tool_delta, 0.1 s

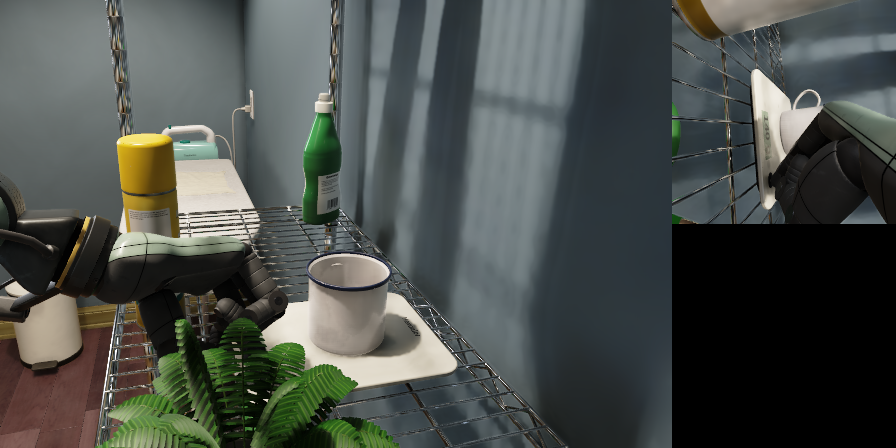R -62 295 407, 62 74 -26, 55 -18 82, 0, tips 27 53 96, 23 59 149, 8 52 90, -13 48 80. Camera 329, 1 35 94, 100 -3 0

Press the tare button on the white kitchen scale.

R504500504501501499500t500500500i501500500m501500500r500500500
